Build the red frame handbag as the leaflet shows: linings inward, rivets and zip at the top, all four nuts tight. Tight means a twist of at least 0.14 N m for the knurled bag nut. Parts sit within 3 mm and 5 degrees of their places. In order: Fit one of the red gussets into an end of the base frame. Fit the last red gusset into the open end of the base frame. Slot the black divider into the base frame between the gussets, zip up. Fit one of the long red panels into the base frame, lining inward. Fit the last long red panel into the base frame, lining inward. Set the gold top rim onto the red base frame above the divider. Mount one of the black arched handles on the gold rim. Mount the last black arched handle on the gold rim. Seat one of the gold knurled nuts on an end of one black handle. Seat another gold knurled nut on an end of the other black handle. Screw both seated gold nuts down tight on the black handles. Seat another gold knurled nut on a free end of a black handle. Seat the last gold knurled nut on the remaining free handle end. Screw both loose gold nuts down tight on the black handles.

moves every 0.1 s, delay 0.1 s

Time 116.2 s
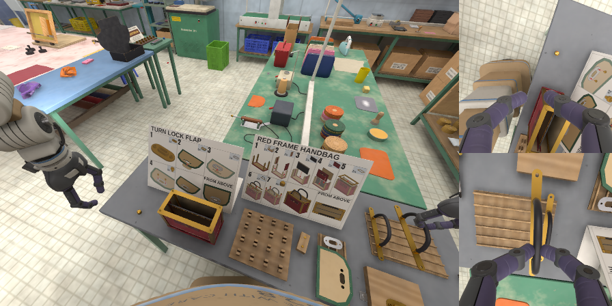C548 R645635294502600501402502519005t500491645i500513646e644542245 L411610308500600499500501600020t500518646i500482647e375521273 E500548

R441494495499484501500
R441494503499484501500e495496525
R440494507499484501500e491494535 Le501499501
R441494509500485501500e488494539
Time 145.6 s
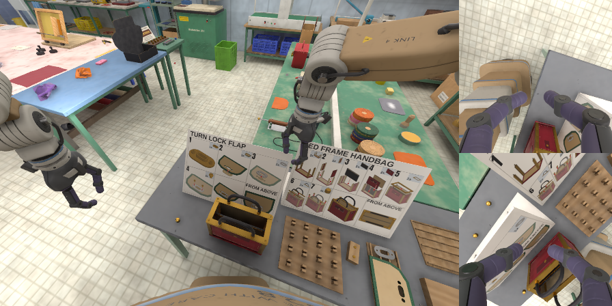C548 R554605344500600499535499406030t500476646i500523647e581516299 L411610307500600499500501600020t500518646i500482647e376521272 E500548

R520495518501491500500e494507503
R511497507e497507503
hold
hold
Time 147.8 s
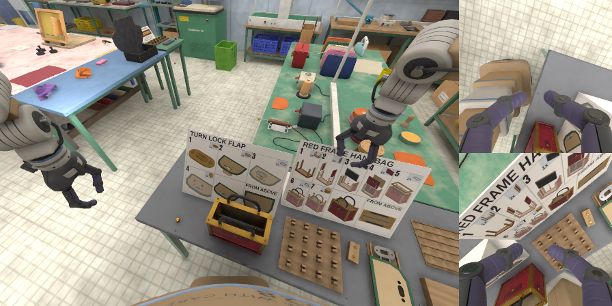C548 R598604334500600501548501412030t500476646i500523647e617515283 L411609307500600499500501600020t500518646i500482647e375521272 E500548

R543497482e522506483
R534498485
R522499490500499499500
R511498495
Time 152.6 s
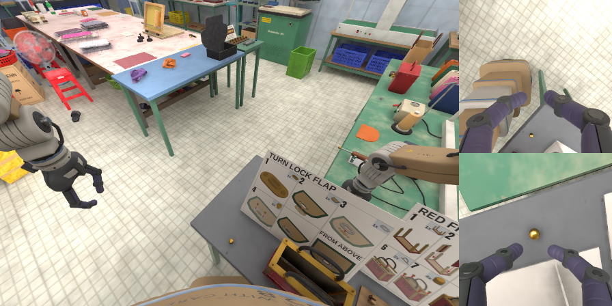C548 R615668328500600500551500414030t500476646i500523647e614559287 L411610307500600499500501600020t500518646i500482647e375521273 E500548

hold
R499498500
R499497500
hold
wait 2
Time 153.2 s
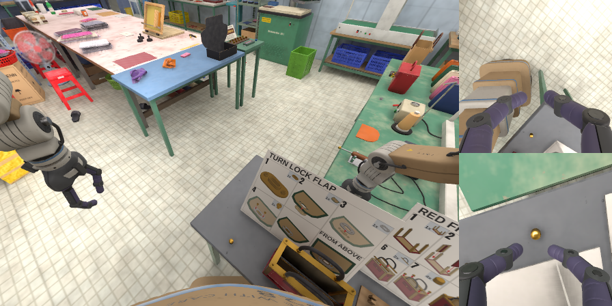C548 R615668328500600500551500414030t500476646i500523647e614559287 L411610307500600499500501600020t500518646i500482647e375521273 E500548

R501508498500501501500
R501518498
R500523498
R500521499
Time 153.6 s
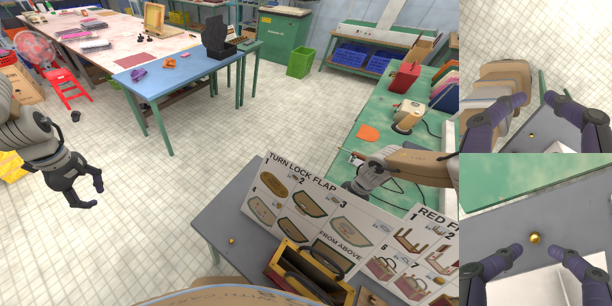C548 R615674328499600500550500413030t500476646i500523647e610565288 L411610307500600499500501600020t500518646i500482647e375521273 E500548

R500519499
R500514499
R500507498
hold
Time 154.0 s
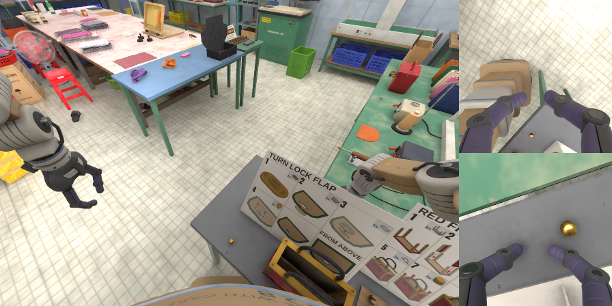C548 R615681328499600500550500413030t500476646i500523646e605572288 L411610307500600499500501600020t500518646i500482647e375521273 E500548

hold
hold
R500490499
R501482498
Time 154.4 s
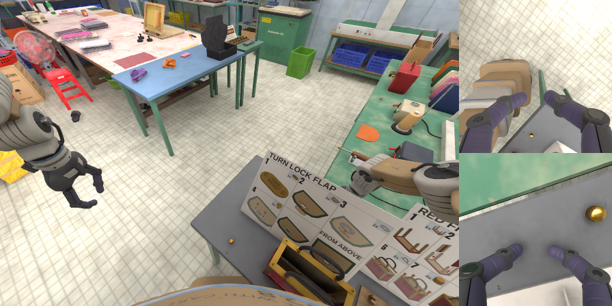C548 R615680328500600500550500413030t500476646i500523646e606570288 L411610308500600499500501600020t500518646i500482647e376521273 E500548

R505479496
R510482493
R517488490
R522494488
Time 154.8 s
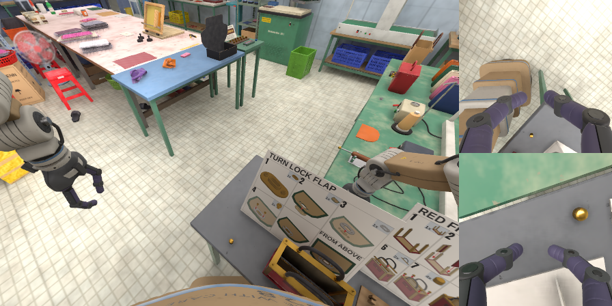C548 R619673327500600500550500413030t500476646i500523646e614564286 L411610307500600499500501600020t500518646i500482647e375521273 E500548

R524498488
R523499488
R521501489
R518503490500500499500
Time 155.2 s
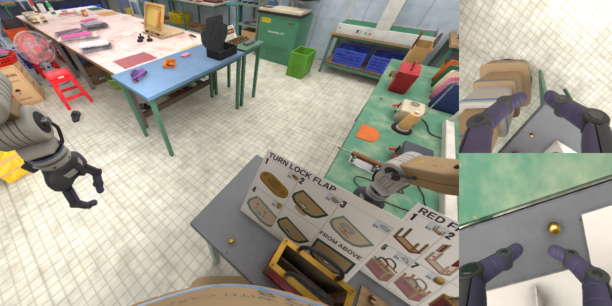C548 R629674322500600500550500413030t500476646i500523646e617564283 L411610307500600499500501600020t500518646i500482647e375521273 E500548

R510508493
R503513497
R500515498
R499513499
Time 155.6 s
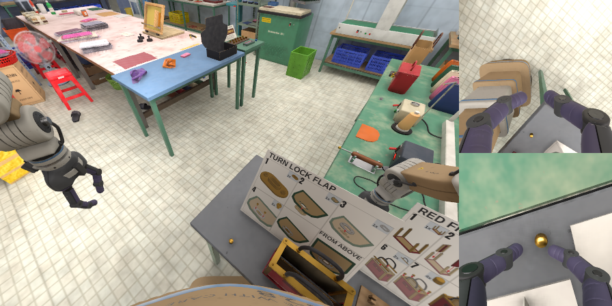C548 R632679321500600500550500413030t500476646i500523646e614569283 L411610308500600499500501600020t500518646i500482647e375521273 E500548

R499507499
hold
hold
hold
R500490499t500500501
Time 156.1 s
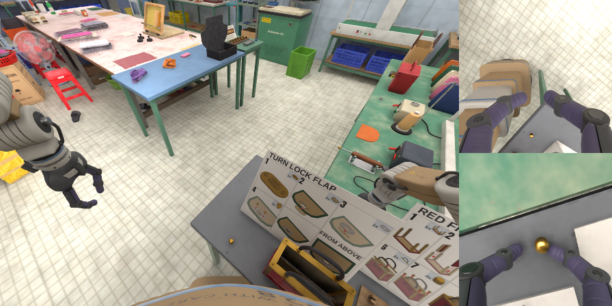C548 R632681321500600500550500413030t500476646i500523646e612572283 L411610308500600499500501600020t500518646i500482647e375521273 E500548

R501482498i500500501
R504480496
R507486494
R506498495
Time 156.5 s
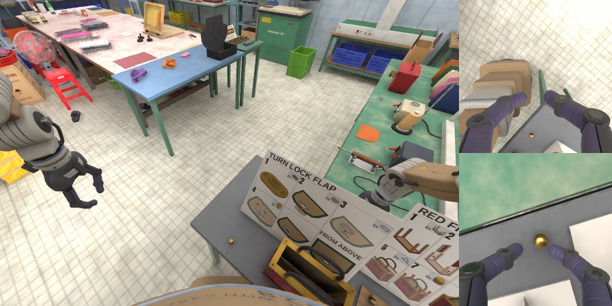C548 R633675320500600500550500413030t500476647i500523647e618565282 L411610307500600499500501600020t500518646i500482647e375521273 E500548

R503510497
R499515498
R499514499
R499508499501499500500
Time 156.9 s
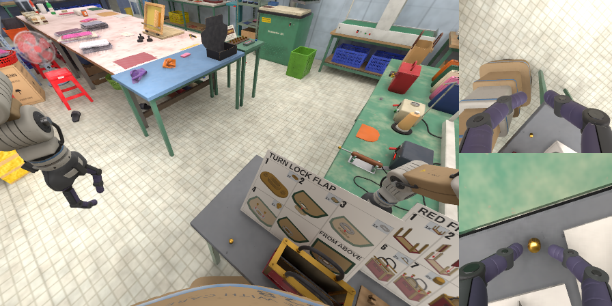C548 R634680320500600500550500413030t500476647i500523647e613571282 L411610308500600499500501600020t500518646i500482647e375521273 E500548

R499502499
R499501498
Rt500499500
Rt500506500i500495500
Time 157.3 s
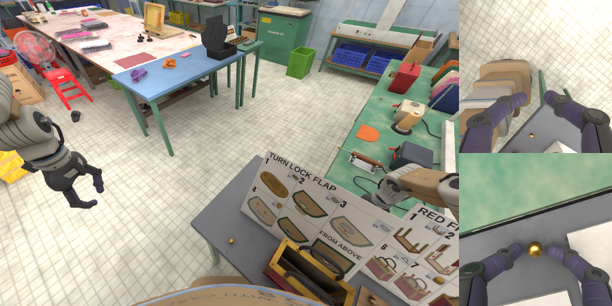C548 R634681320500600500551500414029t500477646i500523647e613572283 L411610308500600499500501600020t500518646i500482647e376521273 E500548

hold
hold
Rt500506500i500495500
Rt500506500i500495500
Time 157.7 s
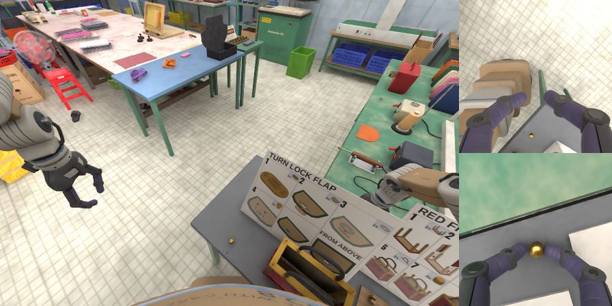C548 R634681321500600501551501414020t500482647i500518646e613572282 L411610308500600499500501600020t500518646i500482647e376521273 E500548

Rt500506499i500495500
Rt500506499i500495500
Rt500504498i500495498
Rt500509496i500489495
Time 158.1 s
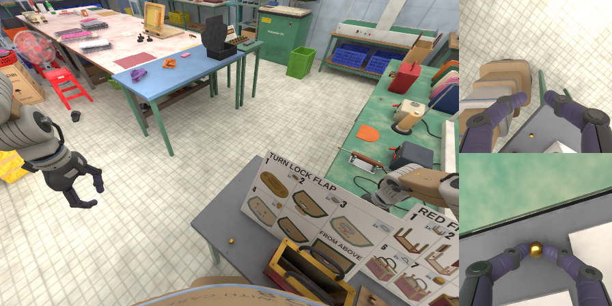C548 R634681321500600501551501414014t500485647i500515647e614572283 L411610308500600499500501600020t500518646i500482647e376521273 E500548

Rt500513494i500482492
Rt500513494i500482492
Rt500513495
hold
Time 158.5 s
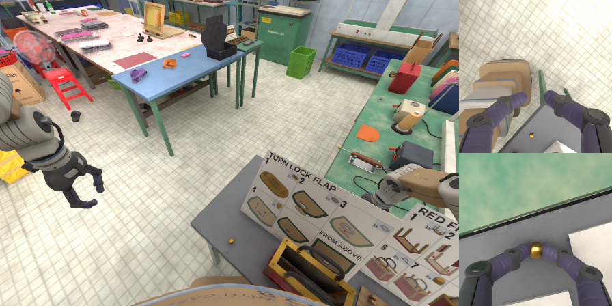C548 R634681321500600501551501414012t500486645i500515646e613572282 L411610308500600499500501600020t500518646i500482647e376521273 E500548

hold
R497494499 L498498500500501500500t500505500i500495500
R493488502 L496498501500502500500
R489479506 L495497501500503500500
R486472507 L494497500500503500500
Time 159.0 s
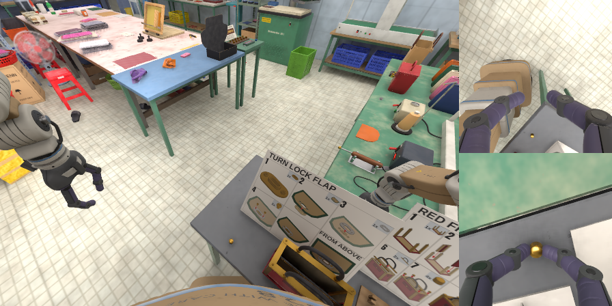C548 R631677322500600501551501414012t500486646i500515646e616567283 L409609308500600499502501600028t500523646i500478647e375521272 E500548

R484465507 L494497500500503500500
R484458507 L494498501500503500500
R487452505 L494498501501503500500
R491447502 L494497501501503500500
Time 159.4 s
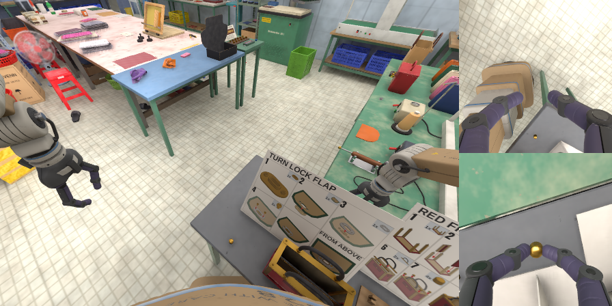C548 R626661325500600501551501414012t500486646i500515646e622554282 L407609309500600499507501600029t500523646i500477647e374521271 E500548

R495444499 L493497501500504500500
R497442498 L493497502500504500500
R497442498 L492497502500504500500
R497443499 L491496502501504500500
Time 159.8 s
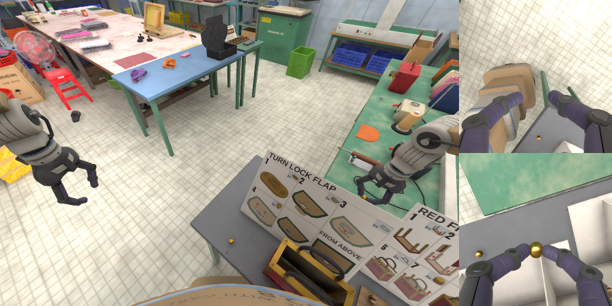C548 R624638325500600502551501414012t500486646i500515646e628540277 L404608310500600499512501599029t500523646i500477647e374521270 E500548

R497444498 L491497502500505500500
R496442498 L491497502500505500500
R496443498e497471498 L492497502500504500500
R495444499e492467502 L492496502501504500500
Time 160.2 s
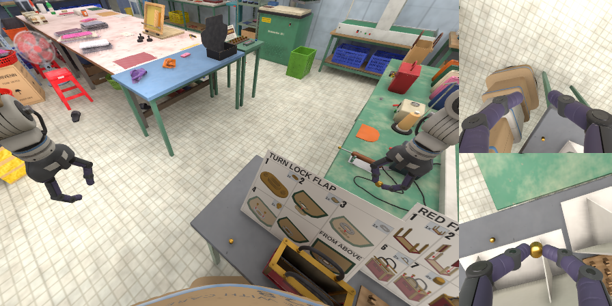C548 R623616325500600502551501414012t500486646i500515646e630529274 L401607312501600499519501598029t500523646i500477647e373521269 E500548

R486449498498498500500e489466502 L491496503501505500500
R474456497499496500500e485466505 L491497503500505501500
R460473496499492500500e483472508 L491497502500504501500
R450490496499489500500 L492497502500504500500
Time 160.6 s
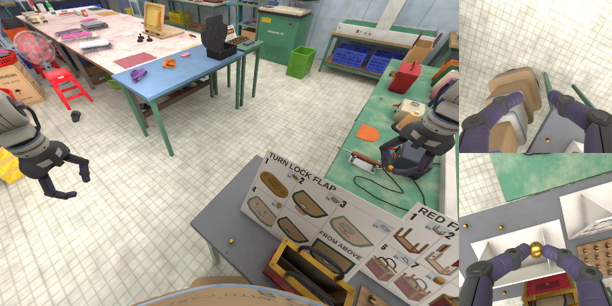C548 R613599325500600501556501417012t500486646i500515646e626516274 L397606313500600499525501597029t500523646i500477647e373521269 E500548

R445500496499488500500 L492497502501504500500
R445502496499488501500 L492497502501504500500
R444503495499488501500 L492496502500505500500
R444503496499488501500 L492496502500505500500
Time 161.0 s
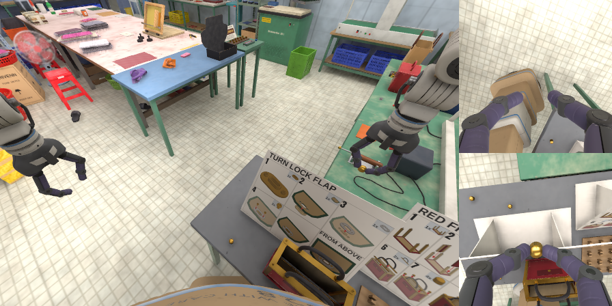C548 R590600323501600500570500428012t500486646i500515646e619514281 L394605315500600500531500595029t500523646i500477647e372521268 E500548

R445503496500488501500 L492496502500504500500
R445503496500488501500e466496522 L493497501500504500500
R445502496500488501500 L494497501
R445502495500488501500 L496497501501503501500
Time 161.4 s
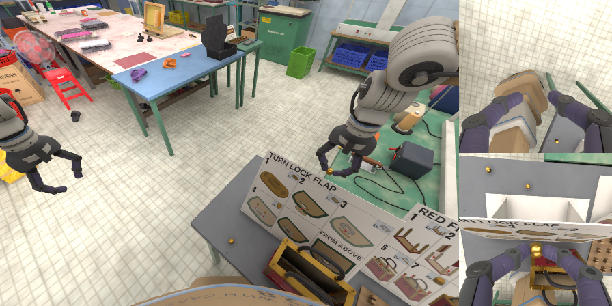C548 R567601323501600500581499441012t500486646i500515646e606512290 L391604316501600499536500593029t500523646i500477647e373520268 E500548

R446503495500488501500 L496497501
R447503496500488501500 L497497500500503500500
R447503496499488500500 L497497500
R451502496500489500500 L497497501500503500500
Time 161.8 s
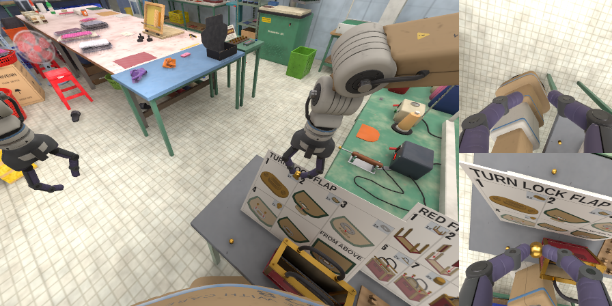C548 R545603321501600499590499456012t500486646i500515646e588513297 L389604316500600500540500592029t500523646i500477647e373520268 E500548

R462502496500492501500 L497497501
R475501497500494501500 L497497500500502500500
R488500498
L501498499
